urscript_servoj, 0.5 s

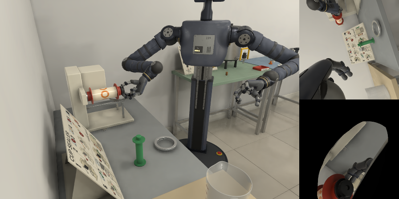R joints 29 53 -48 126 3 -107 -90, 486 -384 241, 68 -73 0, -1 -1 -100, 38, tips 15 20 125, 23 73 125, 7 74 125, -10 40 66, -21 39 60. L joints -10 66 -12 126 69 -8 -84, 499 240 245, 93 -3 -35, -2 99 -12, 58, tips 15 -10 124, 24 -83 125, 7 -83 125, -10 -40 66, -21 -39 59. Torso joints 745. Base. Camera 1432 78 634, -87 -29 -40, -31 95 -2
servoj([0.5043, 0.9239, -0.8295, 2.1995, 0.0537, -1.8721, -1.5641]) # right
rq_move(153) # right
set_thumb([0.015, 0.020, 0.125]) # right
set_index([0.023, 0.073, 0.125]) # right
set_middle([0.007, 0.074, 0.125]) # right
set_ring([-0.010, 0.040, 0.066]) # right
set_little([-0.021, 0.039, 0.060]) # right
servoj([-0.1800, 1.1564, -0.2177, 2.1986, 1.2094, -0.1464, -1.4590]) # left
rq_move(100) # left
set_thumb([0.015, -0.010, 0.124]) # left
set_index([0.024, -0.083, 0.125]) # left
set_middle([0.007, -0.083, 0.125]) # left
set_ring([-0.010, -0.040, 0.066]) # left
set_little([-0.021, -0.039, 0.059]) # left
set_torso([0.745])
set_base([0.000, 0.000, 0.0000])

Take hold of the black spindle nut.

servoj([0.5103, 0.9153, -0.8315, 2.1915, 0.0533, -1.8862, -1.5745]) # right
rq_move(180) # right
set_thumb([0.015, 0.027, 0.125]) # right
set_index([0.023, 0.068, 0.125]) # right
set_middle([0.006, 0.070, 0.125]) # right
set_ring([-0.010, 0.040, 0.065]) # right
servoj([-0.1784, 1.1568, -0.2192, 2.1986, 1.2099, -0.1462, -1.4595]) # left
rq_move(99) # left
set_ring([-0.010, -0.040, 0.065]) # left
set_little([-0.022, -0.039, 0.060]) # left
